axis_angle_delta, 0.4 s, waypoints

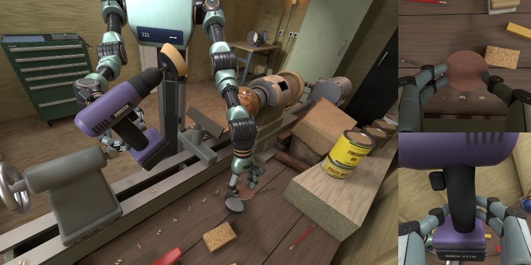R 787 116 1152, 61 79 -8, 68 -57 -46, 35, tips 0 -30 145, 12 23 147, -12 23 147. L 677 447 879, 18 22 -96, 67 -74 -5, 52, tips 0 34 145, 12 -35 147, -12 -35 147. Camera 1094 288 1413, -80 -4 -59, -11 99 8

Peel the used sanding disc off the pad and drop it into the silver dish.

right position: -0.1 0.0 0.3; rotation: 0.94 0.33 -0.01 0.4; gripper: 2.1; thumb: 0.0 2.9 -1.1; index: 0.0 -2.5 -1.0; middle: 0.0 -2.6 -1.0
left position: -1.0 0.1 -1.3; rotation: -0.02 1.00 -0.01 0.6; gripper: 3.7; thumb: 0.0 -1.6 -0.3; index: 0.0 1.2 -0.2; middle: 0.0 1.2 -0.2
